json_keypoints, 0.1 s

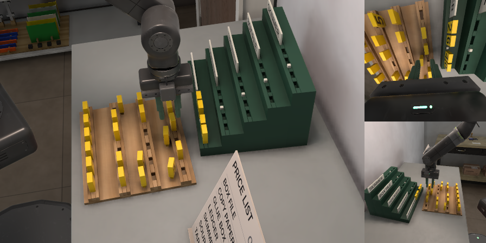R 443 -308 97, 0 0 -100, 88 -47 0, 26. Base. Camera 49 -1020 901, 36 60 -72, 82 -57 -6
{"arm": {"points": [442.5, -308.0, 216.9, 422.3, -297.0, 96.9, 462.8, -318.4, 96.9]}, "base": [0.0, 0.0, 0.000]}

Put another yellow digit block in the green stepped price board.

{"arm": {"points": [408.7, -263.1, 216.9, 388.0, -252.6, 97.0, 429.2, -272.7, 96.8]}}
